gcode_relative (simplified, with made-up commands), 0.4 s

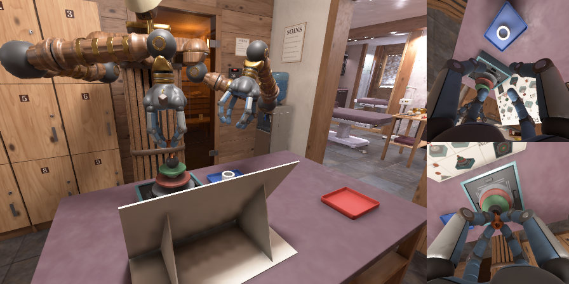R 668 -14 266, 1 0 -100, -82 -58 -1, 24, tips 0 -23 178, 21 0 178, 0 20 178, -22 0 178. L 582 260 292, 6 -33 -94, 2 94 -33, 72, tips 0 46 179, 46 0 179, 0 -46 179, -46 0 179. Base. Camera 1294 -85 469, -89 32 -32, 34 94 1

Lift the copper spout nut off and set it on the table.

T1 G91 G1 X9.3 Y-58.1 Z8.9 A0.0 B0.3 C-40.7 S8.6
T2 G91 G1 X17.2 Y-64.1 Z-72.5 A4.7 B-9.6 C-27.9 S72.1
